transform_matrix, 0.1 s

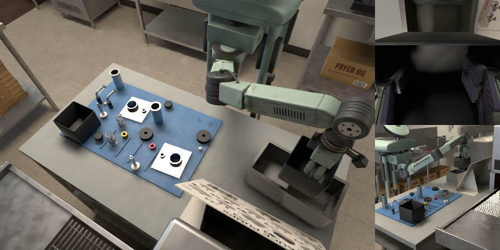R 582 435 1094, -2 -1 -100, 99 -12 -1, 78. Base. Camera 1030 315 1774, -49 -33 -81, -51 86 -5
matrix: 0.122 0.992 -0.015 0.582 0.992 -0.122 -0.012 0.435 -0.014 -0.014 -1.000 1.094; gripper: 0.078
base: 0.000 0.000 0.000

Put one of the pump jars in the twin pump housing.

matrix: 0.133 0.991 -0.006 0.587 0.991 -0.133 -0.003 0.473 -0.004 -0.006 -1.000 1.086; gripper: 0.080
